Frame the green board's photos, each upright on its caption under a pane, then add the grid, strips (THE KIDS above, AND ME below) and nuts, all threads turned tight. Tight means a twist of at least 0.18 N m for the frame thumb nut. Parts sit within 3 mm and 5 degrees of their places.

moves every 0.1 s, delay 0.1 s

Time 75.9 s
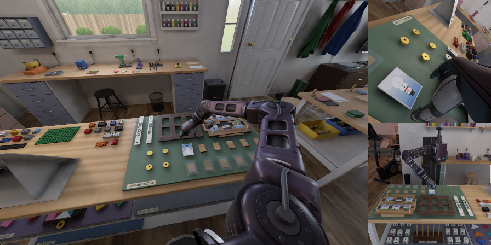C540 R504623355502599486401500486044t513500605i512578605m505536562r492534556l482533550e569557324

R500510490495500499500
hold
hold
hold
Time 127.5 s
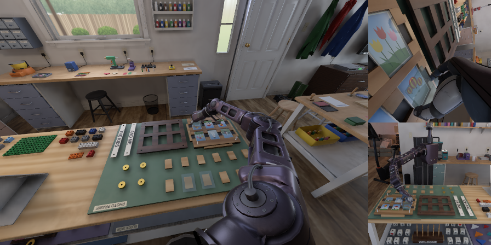C540 R518628399500588548402509484035t511506604i513571605m505537557r492535551l482534546e564572324

R500504498
R500501497
R500500497498500500500
R500500499494500499500
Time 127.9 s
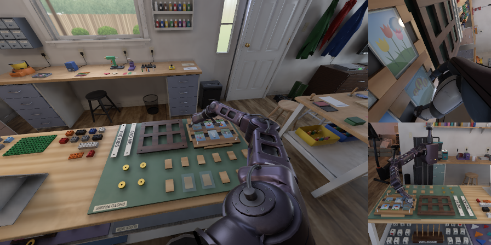C540 R518630398500588548402509484035t511506604i513571605m505537557r492535551l482534546e564572324

R498500500493500499500t502505500
R497500500495500499500
R497500499498500501500
R498501499499500503500
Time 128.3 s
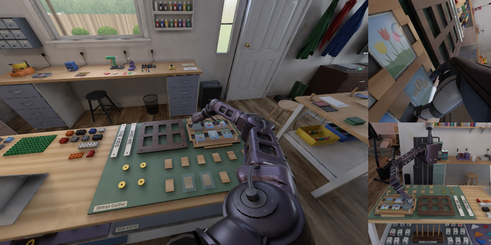C540 R518630398501591541402509484035t513506604i513571605m505537557r492535551l482534546e561573326

R500502499499500505500
R501502499499500506500
R501501500500500505500t499505500i500496500
R500501500
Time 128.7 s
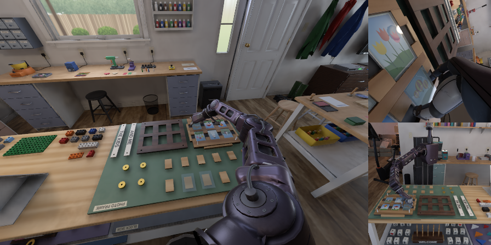C540 R518631398494592540401501483035t513506604i513571605m505537557r492535551l482534546e560575325

hold
R499500499
hold
Rt500504500i501497500
Rt500501500i500499500
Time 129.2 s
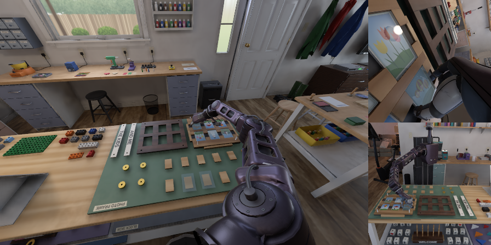C540 R518631398493591540401500483036t512506604i512571605m505537557r492535551l482534546e560575325

Rt500499500i500501500
Rt500497500i500503500
Rt500495500i500505500
Rt500495500i500507500m500500502r500500502l500500501
Ri501506500m500500504l500499502
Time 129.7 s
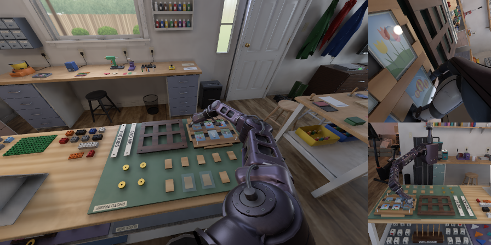C540 R518631398493591540401500483042t512502604i512576605m505537558r492535551l482534546e560575325

Rt501499500i501504500r500500503
R499497499i501502500m500500503l501499502
R499488499r500500502
R500478497499500500500i500499500l501500501
